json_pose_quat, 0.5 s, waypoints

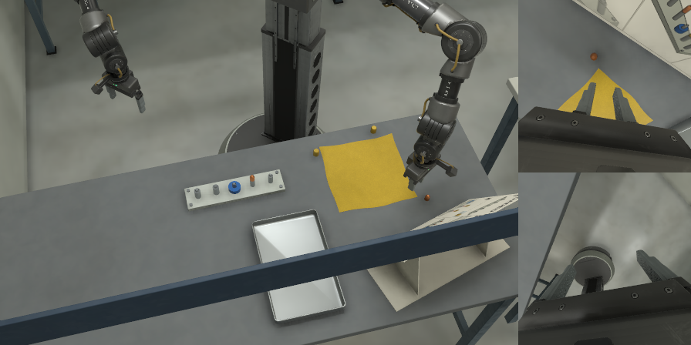R 503 -274 173, 0 0 -100, 0 -100 0, 110. L 272 651 94, 0 0 -100, 97 -26 0, 32. Base. Camera 1358 783 1690, -46 -30 -84, -51 86 -3
{"right": {"position": [0.503, -0.274, 0.173], "rotation": [0.000, -1.000, 0.000, -0.001], "gripper": 0.110}, "left": {"position": [0.272, 0.651, 0.094], "rotation": [0.001, 0.794, 0.607, -0.003], "gripper": 0.032}, "base": [0.000, 0.000, 0.000]}

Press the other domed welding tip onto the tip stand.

{"right": {"position": [0.504, -0.274, 0.172]}, "left": {"position": [0.250, 0.700, 0.062], "rotation": [0.000, 0.794, 0.608, -0.001]}}
